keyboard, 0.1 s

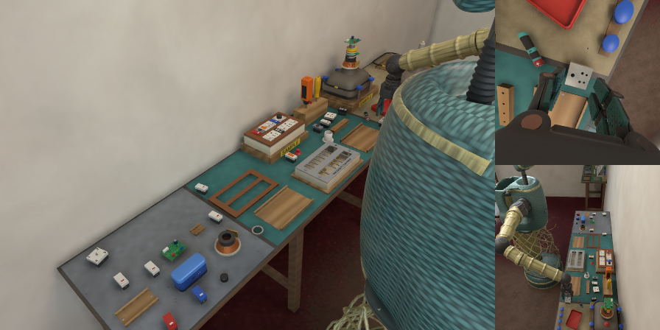R 589 860 1468, 0 100 1, 74 1 -68, 53. Camera 933, -3 61 79, 100 6 0

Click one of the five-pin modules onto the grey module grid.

> d1 f2 w1
